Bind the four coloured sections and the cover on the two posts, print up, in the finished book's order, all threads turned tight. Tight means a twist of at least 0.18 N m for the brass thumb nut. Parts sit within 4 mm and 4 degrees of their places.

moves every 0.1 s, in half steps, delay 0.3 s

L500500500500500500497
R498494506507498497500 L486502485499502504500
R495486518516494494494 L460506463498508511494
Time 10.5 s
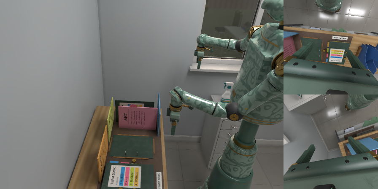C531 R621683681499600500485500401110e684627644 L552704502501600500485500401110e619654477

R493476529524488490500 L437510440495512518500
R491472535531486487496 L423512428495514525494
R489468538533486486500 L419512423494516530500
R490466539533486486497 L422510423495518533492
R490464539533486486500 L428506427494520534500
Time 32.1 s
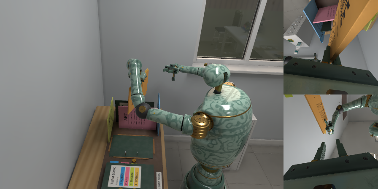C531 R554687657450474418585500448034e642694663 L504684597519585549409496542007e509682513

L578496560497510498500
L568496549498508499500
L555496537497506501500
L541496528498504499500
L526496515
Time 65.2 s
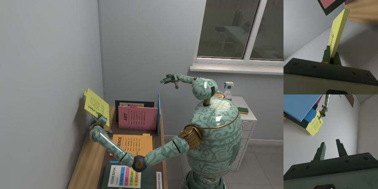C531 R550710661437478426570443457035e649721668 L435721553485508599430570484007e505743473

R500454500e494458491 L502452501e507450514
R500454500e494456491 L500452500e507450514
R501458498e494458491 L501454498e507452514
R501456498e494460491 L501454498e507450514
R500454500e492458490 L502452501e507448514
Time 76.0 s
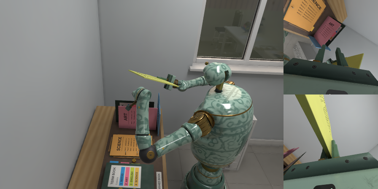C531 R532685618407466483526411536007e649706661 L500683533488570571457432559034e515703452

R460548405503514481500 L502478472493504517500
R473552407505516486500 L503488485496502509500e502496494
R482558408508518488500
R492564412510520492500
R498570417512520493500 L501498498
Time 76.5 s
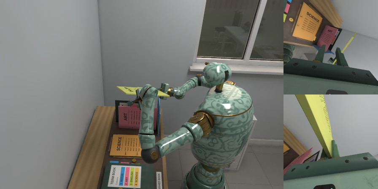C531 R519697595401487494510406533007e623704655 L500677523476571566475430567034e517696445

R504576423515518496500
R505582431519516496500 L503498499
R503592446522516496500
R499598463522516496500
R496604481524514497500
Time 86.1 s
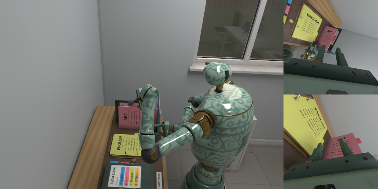C531 R525761569404522515481403518055e610738623 L499677524475571566477429567034e517697445

R501438506467504480500 L454534590490498537500e479552606
R502442516469508479497 L459534588489496538500e489554606
R499448526470510477500 L469534585489496538500
R496454534471512478497 L475532580490496539500
R495460540471516478500 L482530573490498539500
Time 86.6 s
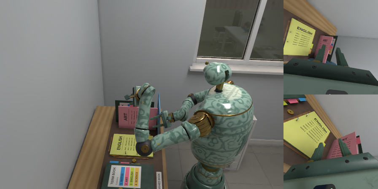C531 R525745568409542506465418545046e608733627 L487686544457567560495431572034e511706466

R495464543473518479497 L491530567489498538500
R494468542476520479500 L497532561489498538500
R494470544476522479500 L501532556491500538500
R494474544477524480500 L504532548491502538500
R494478544479524478495 L505532542491504538500
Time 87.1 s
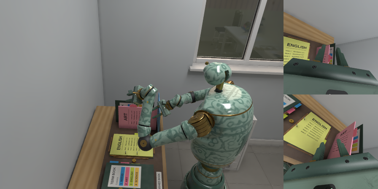C531 R524734577420560504458440569040e606729629 L482694563435555553515441580034e513720489

R495480543480526479500 L509534537493506539500
R496480541482528480500 L509534533494508537500
R498484539482528480500 L512532525494510537500
R499486538485528480500 L514532519496510538500
R500488536485530480500 L515532513497512537500
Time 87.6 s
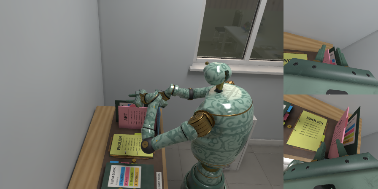C531 R522728589434575506466463587035e602723631 L483704575422535551535457583034e518727491

R501490534486532481500 L518530510496514534500
R501492534486532481500 L519530503495516535500
R502496533486532481500 L523528498495516535500
R503496531488532482500 L524526492494516534500
R504496529488532482500 L526524491495518533500
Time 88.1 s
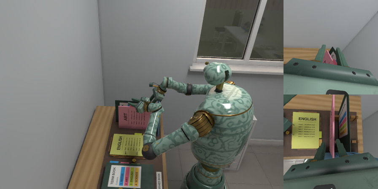C531 R522725598451587510487481597035e598714632 L486712580420511559555475580034e519729481

R504498529488532482500 L528524487495520533500
R503498528487532484500 L530524484495520533500
R504500527488532485500 L531522482493520532500
R504500527490534483500 L532520481493520532500
R505498525490534483500 L533518479492520533500
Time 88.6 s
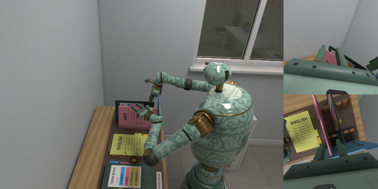C531 R522724606469595511513493599035e595704635 L493720577430492571571499570034e520728468

R506498523490532483500 L533518476492520533500
R506500523490532483500 L533516476491522530500
R506500523491532484500 L535516477491522530500
R505498521492530487500 L536516476491522530500
R505498518492526487500 L534516475490522529500
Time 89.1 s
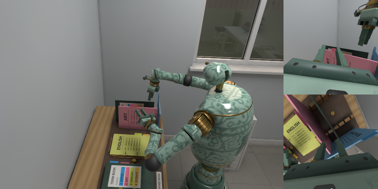C531 R523724613486599507541499591035e593695635 L502725572448481583579526555034e522724457

R504498515492522490500 L532514478489520527500
R504500512496516492500 L528512480492516523500
R503500507498508496500 L523510484495514518500
R502498501 L518506488497510515500
L509502494497506508500
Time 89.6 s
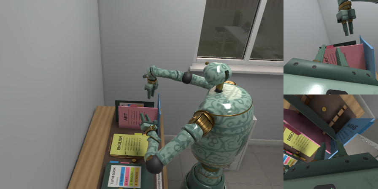C531 R524724618499600501562500578035e592690635 L510730566470479593579550536034e523717448

hold
L502498501
hold
hold
hold
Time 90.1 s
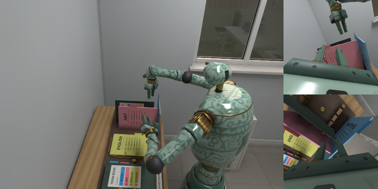C531 R524724618500600501563499577035e592689634 L513731564478479595576557530034e523714445

hold
hold
R500502500
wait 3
B500498503
B501491512
B503482525
R503500502 B505472538
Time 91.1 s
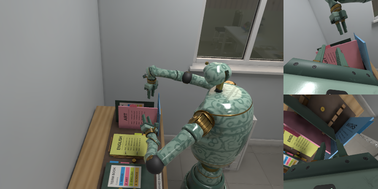C531 R524725618500600501563499577035e592689634 L513731564478479595576557530034e523714445

L503498502499500502500 B507464550
B509457560
B510451569
B511447575
B512444579
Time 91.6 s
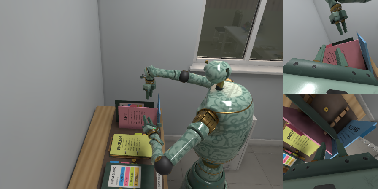C531 R520725617500600501555499583035e585689640 L514731562468479593573557538034e537714444

B512443580
B512444578
L500500500 B511448573
B510452567
B508459558
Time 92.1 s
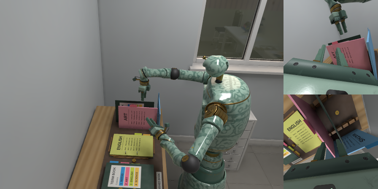C531 R509725610500600501531499595035e566689650 L519731556445479581560558556034e572714449

B506466548
B504474537
B503483524
B501492510
hold
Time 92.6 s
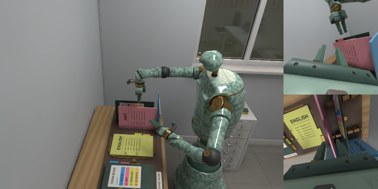C531 R502725603500600501508499600035e548689654 L523731552428480566546558568034e599714460

hold
hold
hold
hold
R502526501
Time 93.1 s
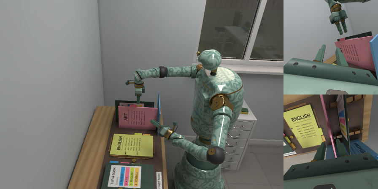C531 R501725601500600501504499600035e545689655 L524731551425479563543558570034e604714463

R503554502
R502574504
R501578503
R502572501
R503562499
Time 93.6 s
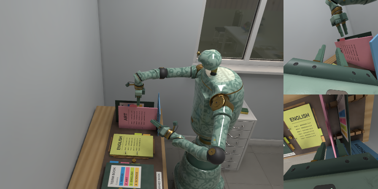C531 R501730602500600501504499600035e545693656 L524731551425479563543558570034e604714463

R502550501
R502538501
R500520500
hold
hold
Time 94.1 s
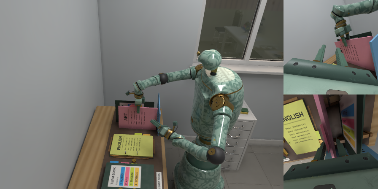C531 R501748602500600501504499600035e548705656 L524731551425479563543558570034e604714463

R503498499499500502465
hold
R502500501
hold
hold
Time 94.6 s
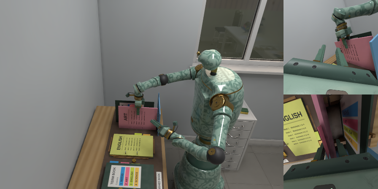C531 R501750602499600501504499600033e548707656 L524731551425479563543558570034e604714463

hold
R490468493
R481436485
R471408471494504501500
R469404464489508505500
R469418460480516508500
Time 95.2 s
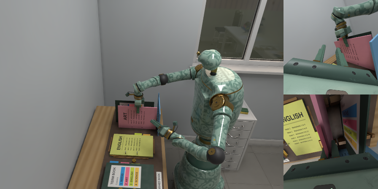C531 R499747601500600500504500600007e548706655 L524731551425479563543558570034e604714463

R475446459473522511500
R480472462472524510500
R482486466472524510500
R485494468470524509500
R485498468470524509500
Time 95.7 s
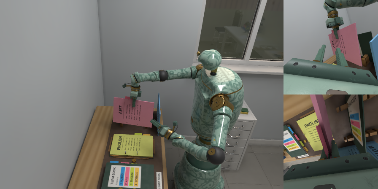C531 R492728591493599485516516597007e545694648 L524731551425479563543558570034e604714463

R486500471470524509500
R486500471472524510500
R487500477473522508500
R489500481477518506500
R491500484479514505500
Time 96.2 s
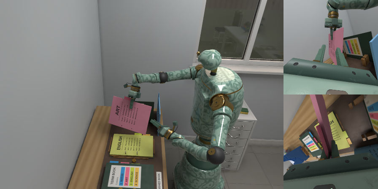C531 R488728583480591463534541584007e546700652 L524731551425479563543558570034e604714463

R495498487485510504500
R499498494491506503500
hold
hold
hold
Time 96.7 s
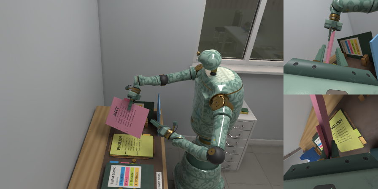C531 R485728579470582452543557571007e548707655 L524731551425479563543558570034e604714463

hold
L481494521
L459490542
L440486556501500498500
L436484558
L441482555
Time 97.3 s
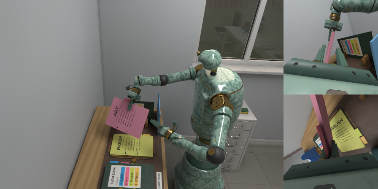C531 R485728579470582451543557570007e548707655 L523731552425479563543558570034e603715463

L449484547
L458488537
L469490528
L483494515
hold
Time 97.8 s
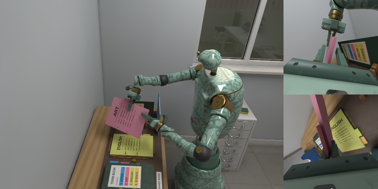C531 R485728579470582451543557570007e548707655 L507727566425479563543557570034e589723474

hold
L503498499500500500466
hold
hold
hold
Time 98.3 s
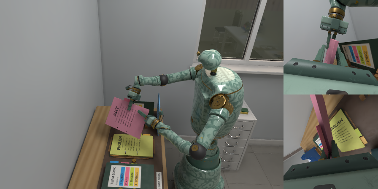C531 R485728579470582451543557570007e548707655 L503726570425479563543557570034e585724478

hold
hold
R501498498500500500527
hold
hold
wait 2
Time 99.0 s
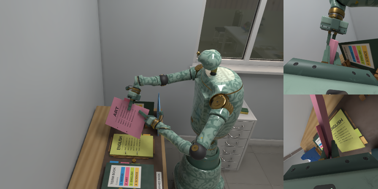C531 R485728579470582451543557570007e548707655 L503726570425480563543557570007e585724478

hold
hold
hold
hold
hold
R510474517
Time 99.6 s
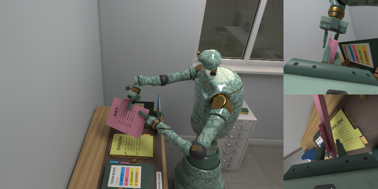C531 R485728578470582451543557570034e548707655 L503726570425481563544556570007e585723478

R521446533
R529422546
R533414551 L503498502499500504500
R530412556 L507508500493494507500
R525414563 L511520498483488510500
R517420572 L516530498477484513500e502504501
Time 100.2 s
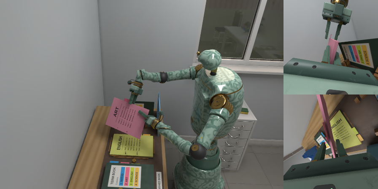C531 R489717586469582451543558570034e548704661 L503726570425481563544557570007e585723478

R506428577 L517532500473484515500
R497440575 L519532501471482514500
R492450569 L519532501469482513500
R494464556 L518530502469482513500
R494474544 L518528502469482513500
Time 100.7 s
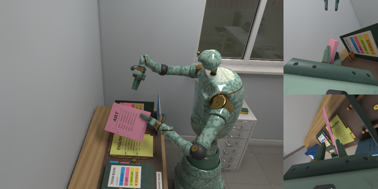C531 R493697603470582451542558570034e548693674 L506733569419485556530572562007e586724478

R496484527 L518528502471482511500
L518528502469482510500
L518532502468482512500
L516538501469482510500
L512550503470482509500
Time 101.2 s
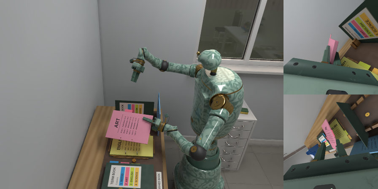C531 R491690615470582451542557570034e550688681 L510742569410492544513589543007e587728480

L508560506471484507500
L502568504477488506500
L498568503485492504500
L499560502
L499546502e498510518
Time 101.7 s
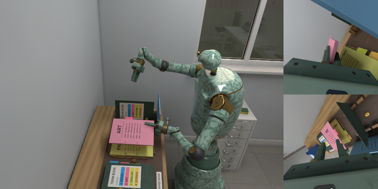C531 R491690615470582451543557570034e550687681 L513755570405496530502598519007e588736487

L500526500
L500506500
hold
hold
hold
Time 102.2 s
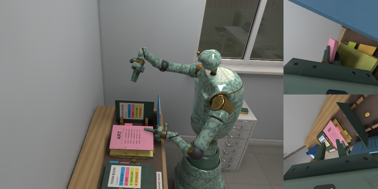C531 R491690615470582451543557570034e550687681 L512767570404497528501599515007e588741493

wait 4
L502504497497502498500
L503512492496502495500
L503514492497502498500
L502510497497502501500
L500506500
L500500500
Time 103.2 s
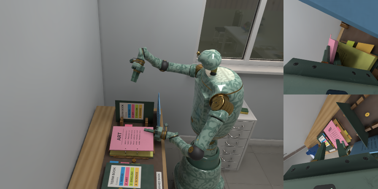C531 R491690615470582451543557570034e550687681 L513769570404500529505599514007e589740492

hold
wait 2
L503498499
L503500499498498503500
L502506501
L502510501
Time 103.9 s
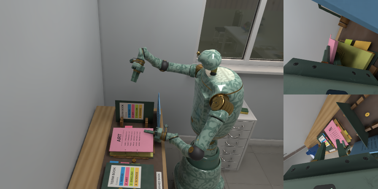C531 R491690615470582451543557570034e550687681 L513771569405502530506599514007e589740491

L502512501
L502512501
hold
hold
L501498498
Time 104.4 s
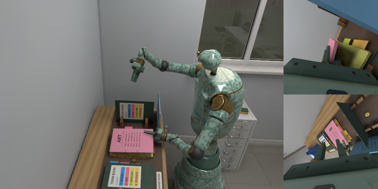C531 R491690615470582451543557570034e550687681 L513773569404501529505599513007e589741493

hold
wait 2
L501496498501500503515
hold
hold
L502498501
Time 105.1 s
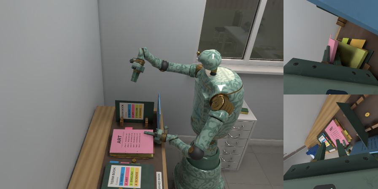C531 R491690615470582451543557570034e550687681 L513775569404502530506599513007e589741493

L502498501499500502521
hold
L502498501500500500500
hold
L502498501500500500521
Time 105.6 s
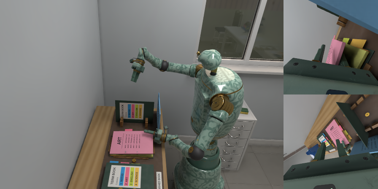C531 R491690615470582451543557570034e550687681 L513774569404501530505599513044e589741493

hold
hold
hold
hold
hold
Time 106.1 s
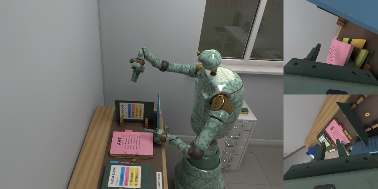C531 R491690615470582451543557570034e550687681 L513774569404501529505599513065e589741493

R498488528 L531498490
R494474559 L562496479
R494462583500502500500 L583498474
R495458593 L588496473503500499496
R494458598 L586494473507506497500
R495458600 L577488472513512495496
R499460598 L551484479520520492500
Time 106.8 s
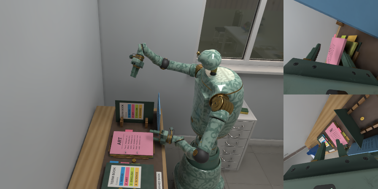C531 R489684627470582451543557570034e552685686 L525774565404501530505599513065e595741488

R501462595 L524482490525524488497
R502466586 L502478497525528488500e485454466
R504470575 L492476502525528488496
R505476561 L486474503526528486500
R505482547500498500500 L486470507525528485497
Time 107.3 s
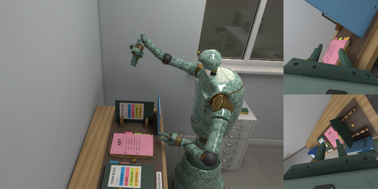C531 R489674652470582451543558570034e557677694 L539771560410502544515595527054e603735476

R505490525 L484468509523528484500
R502496508 L482464512523528484497
L478460514523528484500
L479458517521528483496
L480456518521528480500
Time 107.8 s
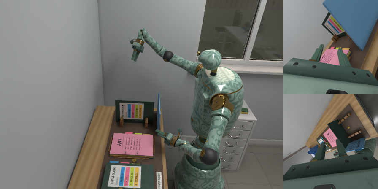C531 R489670665470582451542558570034e560672697 L535763562424501564536584541044e599724470

L481452521521526480497
L483446525519526479500
L484442528519528479497
L485442529517528478500
L486440532516528477500
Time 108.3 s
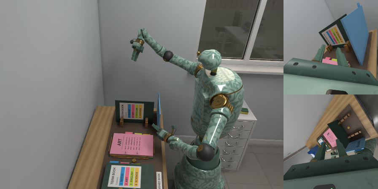C531 R489670664470582451542558570034e560672697 L529752567441498581559567545037e592716468

L491438535515528474500
L495438535513528473500
L503438536511528473500
L510442538511528473500
L520450542509528472500
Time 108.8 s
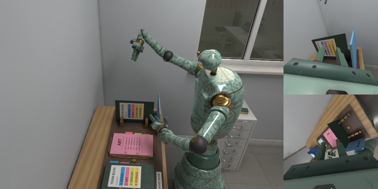C531 R489670664470582451542558570034e560672697 L526736575461495592581546536034e582705471

L529458543507528471500
L538470547506528473500e464464531
L544484549506526473500
L545496547505524475500
L541508542503520478500
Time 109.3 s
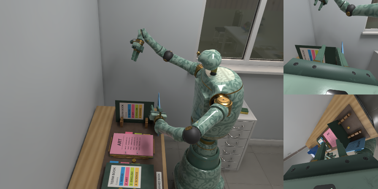C531 R489670664470582451542558570034e560672697 L529723586484493598596522517034e572693476

L535516534502516482500
L528520526502514487500
L516514516500508493500
hold
hold
